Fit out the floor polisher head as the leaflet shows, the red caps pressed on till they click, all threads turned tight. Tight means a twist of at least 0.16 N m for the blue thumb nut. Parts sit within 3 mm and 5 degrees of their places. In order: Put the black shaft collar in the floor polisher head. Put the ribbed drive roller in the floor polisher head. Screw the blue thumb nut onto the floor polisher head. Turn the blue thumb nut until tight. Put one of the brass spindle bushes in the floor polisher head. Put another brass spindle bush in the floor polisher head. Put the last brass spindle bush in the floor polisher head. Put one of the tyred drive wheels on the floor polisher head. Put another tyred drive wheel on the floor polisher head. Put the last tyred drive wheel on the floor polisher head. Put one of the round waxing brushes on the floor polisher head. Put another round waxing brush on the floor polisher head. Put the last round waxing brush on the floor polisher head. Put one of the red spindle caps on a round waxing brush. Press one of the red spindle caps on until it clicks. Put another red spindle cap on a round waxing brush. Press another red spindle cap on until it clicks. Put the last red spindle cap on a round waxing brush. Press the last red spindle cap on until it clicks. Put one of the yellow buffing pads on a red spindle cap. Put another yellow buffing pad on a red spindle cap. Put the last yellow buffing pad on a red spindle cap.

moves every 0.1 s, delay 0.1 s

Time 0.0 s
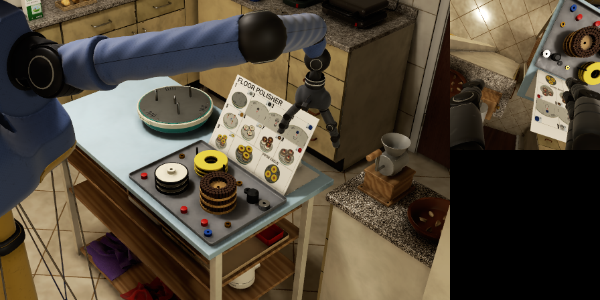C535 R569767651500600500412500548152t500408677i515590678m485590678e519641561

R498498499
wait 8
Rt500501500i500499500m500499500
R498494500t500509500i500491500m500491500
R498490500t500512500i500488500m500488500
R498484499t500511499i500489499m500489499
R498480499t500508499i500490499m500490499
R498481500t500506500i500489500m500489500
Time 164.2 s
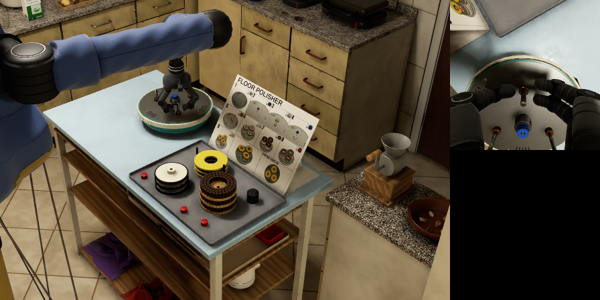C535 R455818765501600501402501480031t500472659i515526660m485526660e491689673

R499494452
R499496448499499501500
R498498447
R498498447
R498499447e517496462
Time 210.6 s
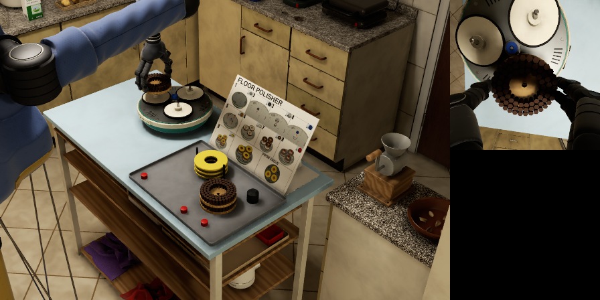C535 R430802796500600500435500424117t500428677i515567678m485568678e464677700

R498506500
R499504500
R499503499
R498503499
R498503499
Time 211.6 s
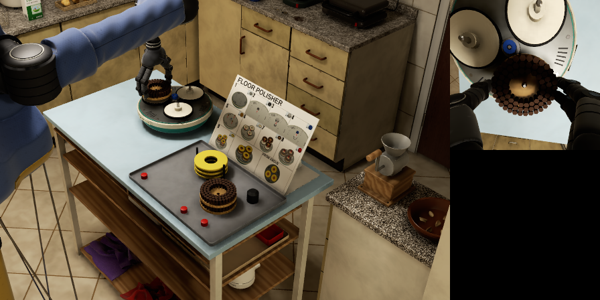C535 R430809796500600500435500424117t500428677i515567678m485568678e463682701

R498501499
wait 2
Rt500507501i500494500m500495500
Rt500501500i500500501m500500501
R499498499t500499500i500502500m500502500
R499497499t500497500i500502500m500503500
R499496500t500496500i500503500m500503500
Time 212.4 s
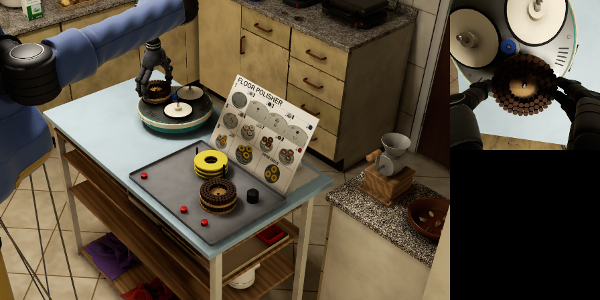C535 R430810796500600500435500424121t500426676i515569679m485570678e463682701

R498495500t500494500i500506500m500506500
R498491499t500497500i500506500
R499487498
R501481494t500501501
R504479487500501499500m500501500
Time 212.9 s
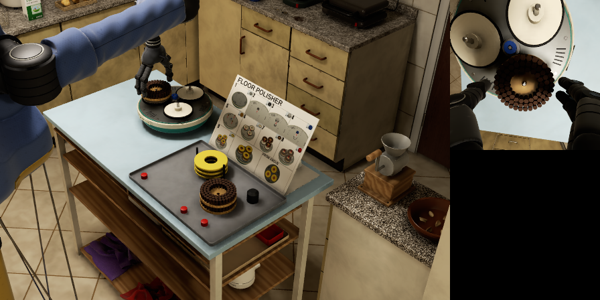C535 R430805796500600500435500424132t500421676i515575679m485576678e464680700

R511483475500505499500t500501500
R516491464499510500500e527494475
R520497457499513501500e532499469
R520500454499514501500
R520502452499514500500
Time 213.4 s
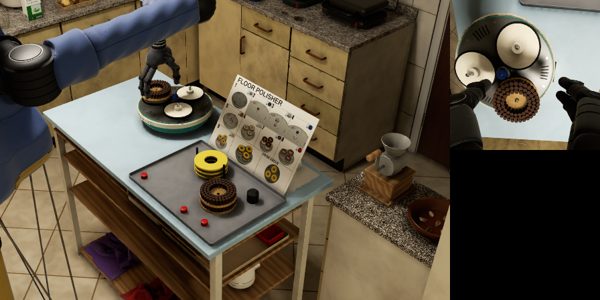C535 R438800779500600501424501435132t500422677i515576679m485576678e477675688

R520504452499514500500
R521504452500514500500
R521504452499514500500
R521504452499514500500e526505459
R521505453499514500500e524504459
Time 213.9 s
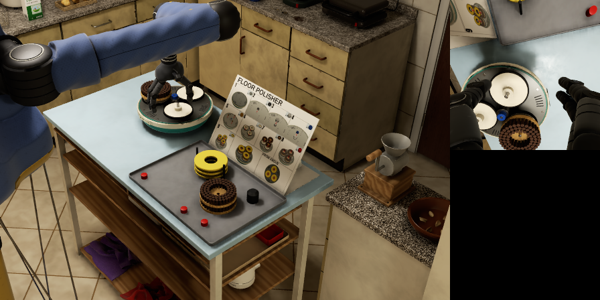C535 R450803753501600501409501458132t500422677i515576679m485576678e495678666

R521505453499514500500e524505456
R520504453499515501500e521505456
R520505452499515500500
R521505453500514500500
R521505453500514500500
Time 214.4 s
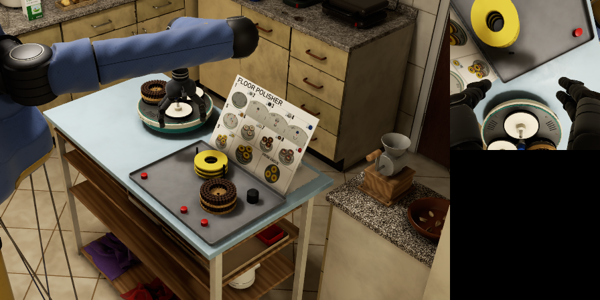C535 R463806727501600501401501485132t500422677i515576679m485576678e508680641

R521505452499514500500
R521505453499514500500
R520504453499514500500e510502451
R520504453499514500500e509501450
R521504453500514500500e507504446
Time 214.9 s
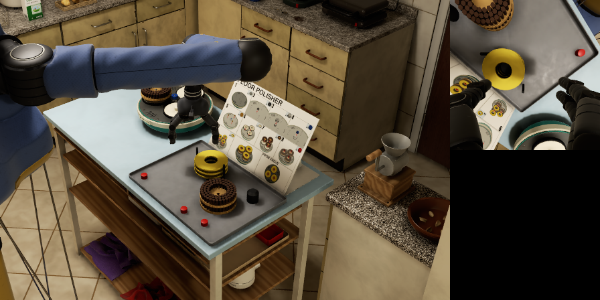C535 R475809701500600500401500511132t500422677i515576679m485576678e516683614

R521505452500514500500e505507446
R521505453500514500500e502505447
R520506453499515500500
R520506454499515500500
R519507457500513500500
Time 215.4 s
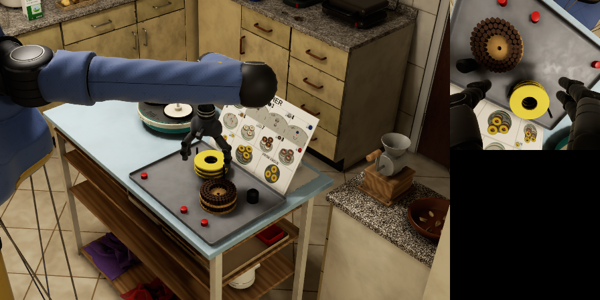C535 R488813676500600500408500538132t500422677i515576679m485576678e518685584

R517507461500512499500
R514507466499510499500
R512508472499507500500
R508508481500504500500
R504508488
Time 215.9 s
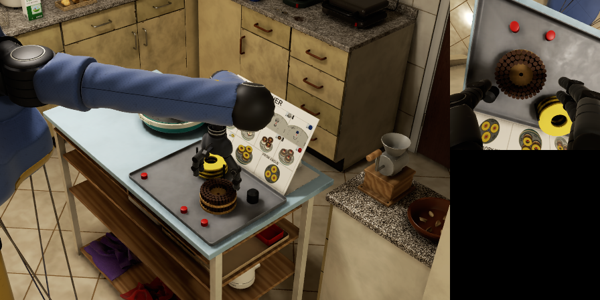C535 R497818657500600500416500555132t500422677i515576679m485576678e515688562

R501506494
R500504497
R499502499
hold
hold
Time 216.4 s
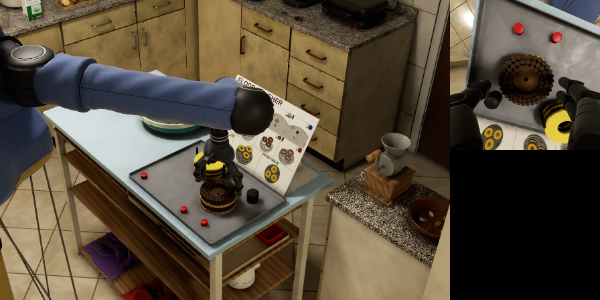C535 R498821655500600500416500555132t500422677i515576679m485576678e515689559

hold
R498504500e501498503
R497509500
R497511500
R498512498
R498509498
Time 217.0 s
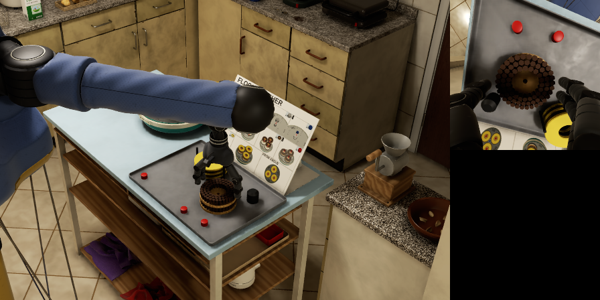C535 R497825655500600500416500555132t500422677i515576679m485576678e515689562

R498504499
R498501500
R498500500
hold
hold
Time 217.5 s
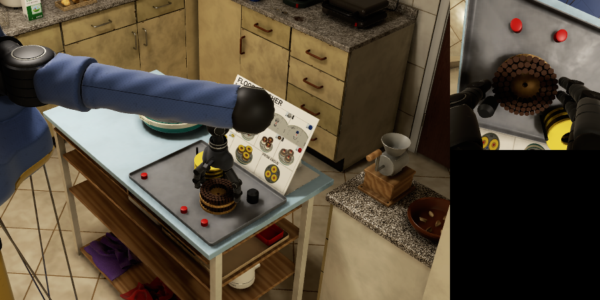C535 R497828654500600500416500555132t500422677i515576679m485576678e515690562

hold
R499499499501500501500t500505500i500497500m500496500
hold
Rt500504500i500497500m500496500
R498498500500501500500t500503500i500496500m500495500
hold
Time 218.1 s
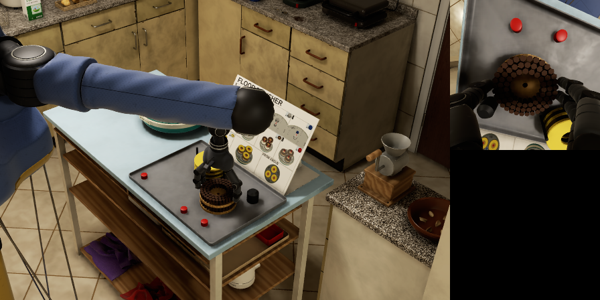C535 R497829654499600501416499555124t500427677i515573679m485573678e515690561

Rt500500501i500496500m500495500
Rt500497500i500496500m500501500
Rm500501500
Rt500501500i500501500m500499500
Rt500507501i500498501m500495501
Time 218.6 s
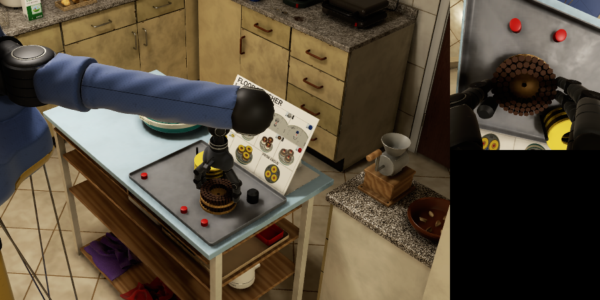C535 R497829654499600501417499556122t500425677i515568678m485571678e515690561

Rt500512501i500494501m500491501
Rt500514501i500490501m500489501
R498497500
R498493500t500513501i500490500m500489501
R498486502
R497479508
R495475516
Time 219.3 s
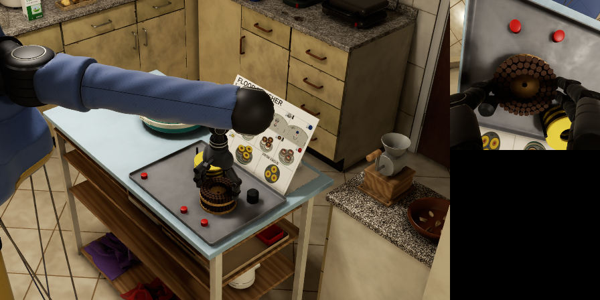C535 R497826655499600501417499556117t500428677i515568678m485569678e515690561

R493474528
R490476537
R488479546e507491546
R488481551
R488484553
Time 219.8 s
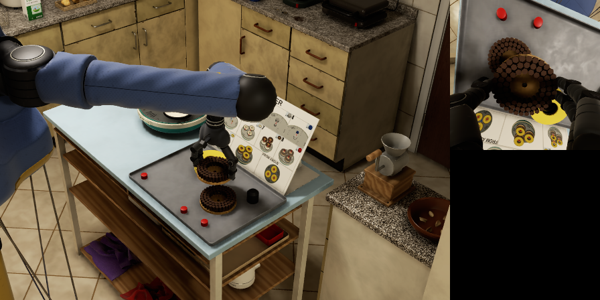C535 R493814671499600501417499556117t500429677i515568678m485569678e517686575

R487486553
R486487553500500499500
R486488554e497494555
R486489554e494493555
R487489554
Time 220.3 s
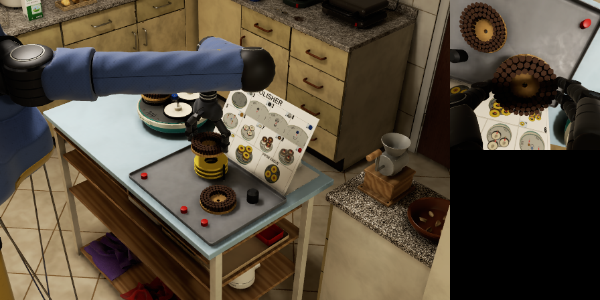C535 R487808701500600500417500556117t500429677i515568678m485569678e517683605

R487490553
R487489553
R486489553
R486490553e482487553
R487490554e479480554
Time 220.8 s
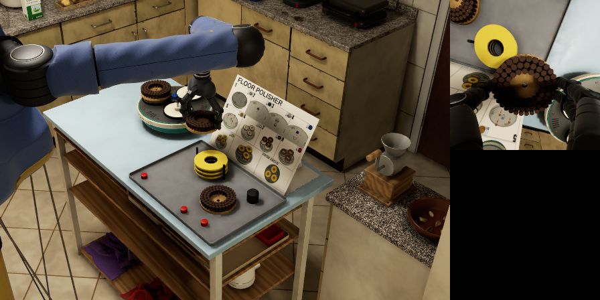C535 R480803731500600500417500556117t500429677i515568678m485569678e511681634

R487488555e477488552
R487489553e477497547
R487489553e475500546
R487489553e472501547
R487489554e468501549
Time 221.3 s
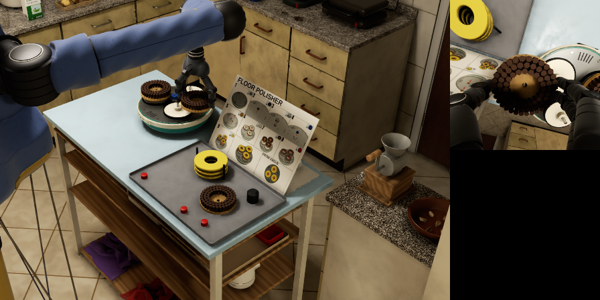C535 R473798760499600500417500556117t500429677i515568678m485569678e498675662

R486491554
R486493553
R487496551
R488499546
R491504538
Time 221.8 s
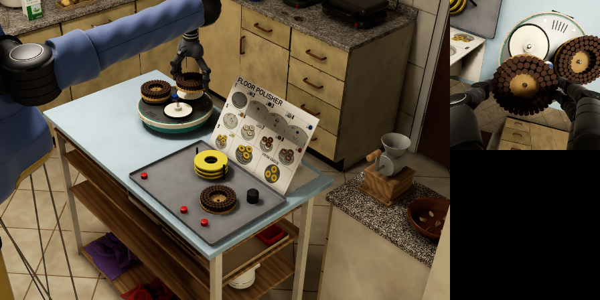C535 R466795790499600500417499556117t500429677i515568678m485569678e479676687

R493507529
R495510518
R496511509
R498508503
R499505500
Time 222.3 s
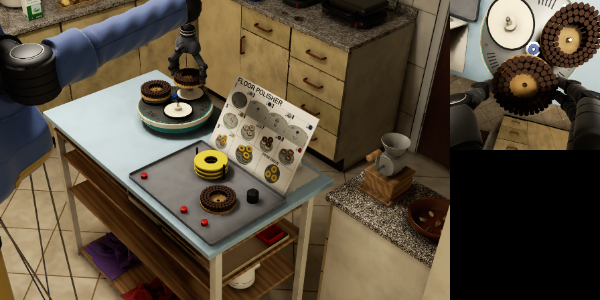C535 R463800804499600500417499556117t500429677i515568678m485569678e465682699

R499502499
hold
hold
hold
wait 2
R499498498
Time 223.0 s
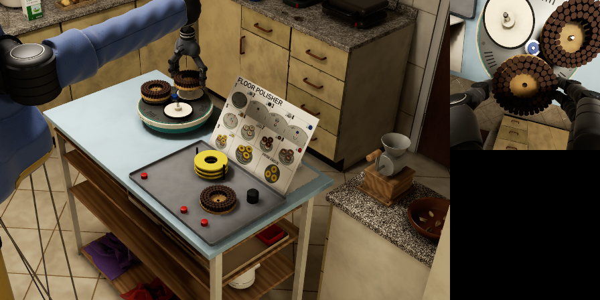C535 R463802805500600501417499556117t500429677i515568678m485569678e465683699

hold
hold
hold
R499502500499501499500
R500506500
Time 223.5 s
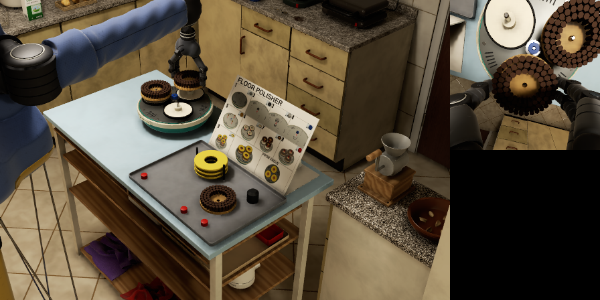C535 R463802804500600500417500556117t500429677i515568678m485569678e465683699

R500506500
R499503499
R498502499e493503505
R499502499
R498503499
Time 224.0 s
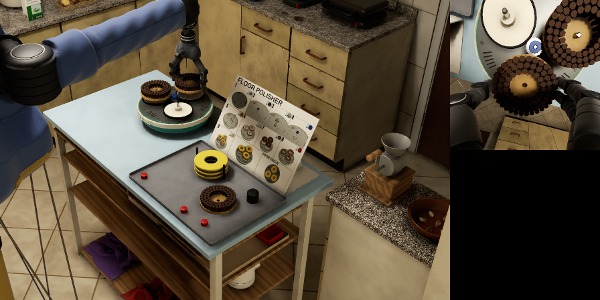C535 R464805805500600500417500556117t500429677i515568678m485569678e463684701

R498505499
R499505499
R499505499
R498503499
R498502499
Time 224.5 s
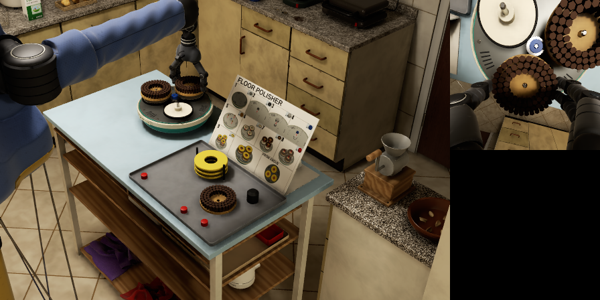C535 R464809805500600500417501556117t500429677i515568678m485569678e463686701

R498501499
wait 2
Rt500506501i500495501m500495501
Rt500501500i500500501m500500501
R499498499t500499500i500502500m500502500
R499497499t500497500i500502500m500502500
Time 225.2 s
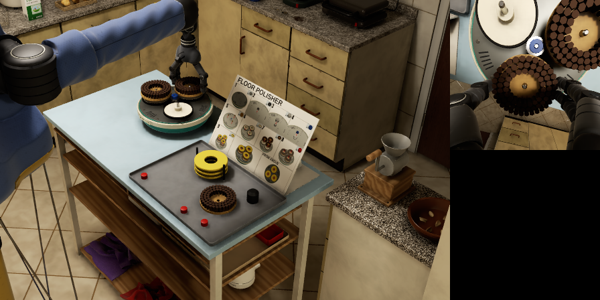C535 R464810805500600500417501556120t500428677i515569679m485570679e463687701

R498496499t500496500i500503500m500503500
R498495499t500494500i500506500m500506500
R498492499t500497500m500505500
R499486499
R499478497
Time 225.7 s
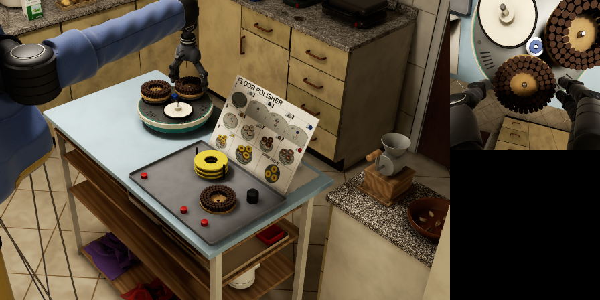C535 R464807805501600500417501556132t500422677i515575678m485576679e463686701

R500473491
R503476478
R507482464
R509490454e537490464
R510498449e536493461
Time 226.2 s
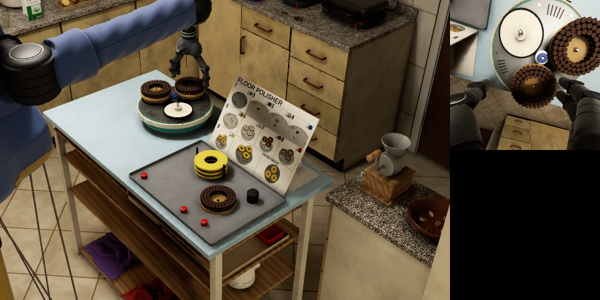C535 R466796794501600500417501556132t500422677i515576678m485576679e474678692

R510503448
R509506448
R509507448499499501500
R509510448
R509510448e524505461
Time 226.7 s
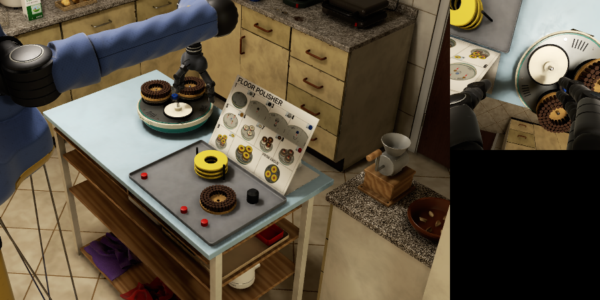C535 R473799766501600501417500556132t500422677i515576678m485576679e493676668

R509510448e524504458
R509510449e522505458
R509510449e519507459
R510510449e518507457
R510510448500499501500e517505454
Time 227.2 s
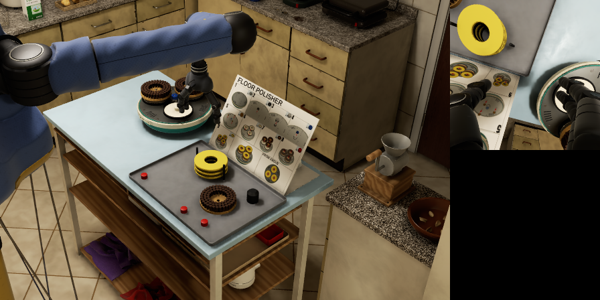C535 R479806738501600500417500556132t500422677i515576678m485576679e506678645

R509509449e515506454
R509509449e513507454
R509510449e511506455
R509509449
R509509449
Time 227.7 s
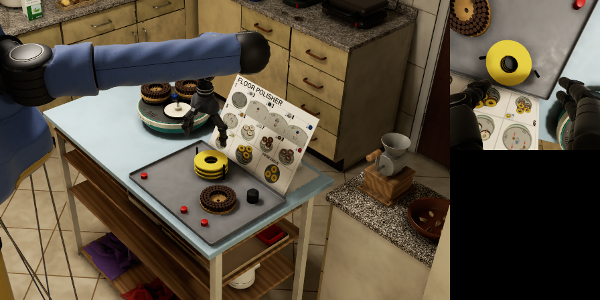C535 R485812710500600501416500555132t500422677i515576678m485576679e515680619

R510510449
R510510449
R509510449499499500500
R509511449
R509511451e499505451
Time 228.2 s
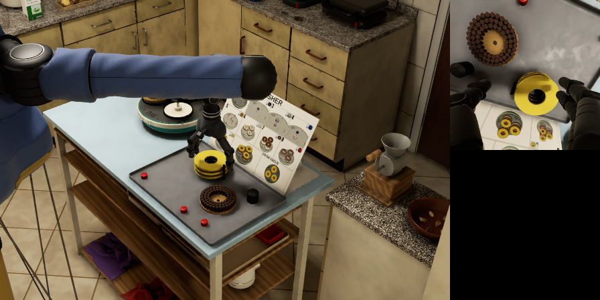C535 R491818682500600500416500554132t500422677i515576678m485576679e518684592

R508511454500500500500e497503455
R508511457
R506512464
R504511471
R503510480
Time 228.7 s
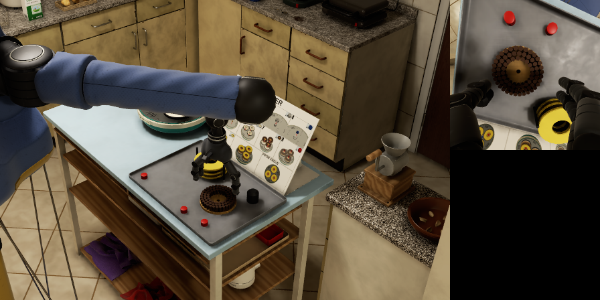C535 R496825659500600500416500554132t500422677i515576678m485576679e516687568

R502509488
R500507494
R499504498
R498501499
R498500500
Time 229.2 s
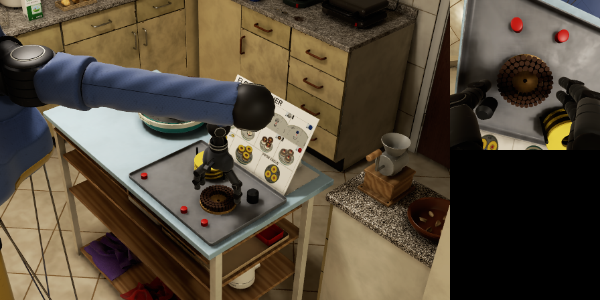C535 R497830654500600500416500554132t500422677i515576678m485576679e515688563

hold
hold
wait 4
R498498501
hold
hold
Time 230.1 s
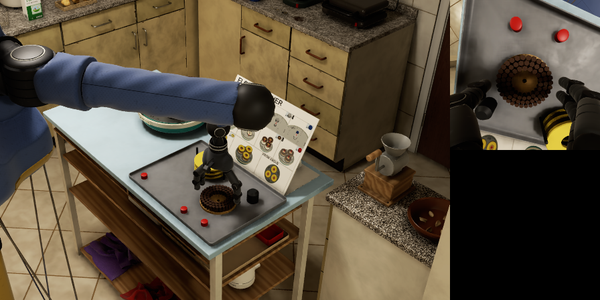C535 R497830655500600500416500554132t500422677i515576678m485576679e515689564

hold
R499503499
R499507499
R499509500
R499510500
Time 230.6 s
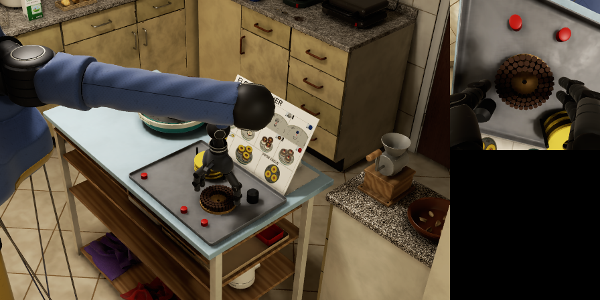C535 R497832655500600500416500554132t500422677i515576678m485576679e516689565

R499507499
R499504499
hold
hold
R499499500
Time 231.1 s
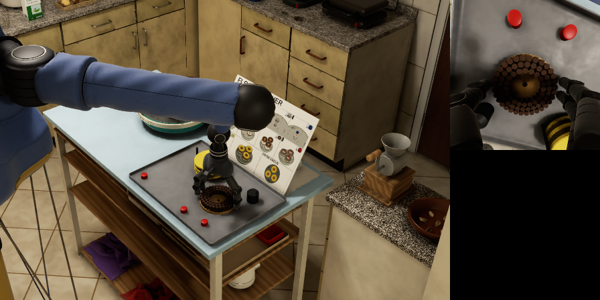C535 R497836655500600500416500554132t500422677i515576678m485576679e516691566

R499499500
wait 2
R499498499500499500500t500507500i500496500m500496500
hold
R499499499i500496500
Ri500496500m500496500
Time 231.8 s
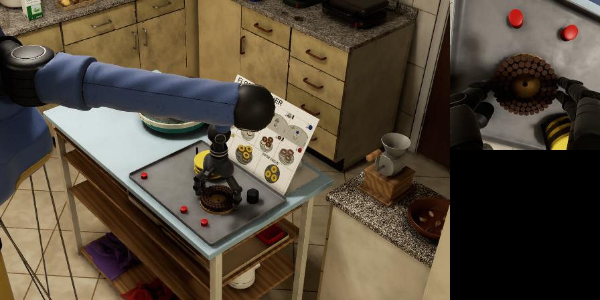C535 R497836655500600500415500553123t500427677i515573678m485573679e516691566

Rt500496500i500496500
Ri500501500m500496500
Rt500502501i500499500m500499500
Rt500509501i500495501m500496501
Rt500515501i500489501m500492501
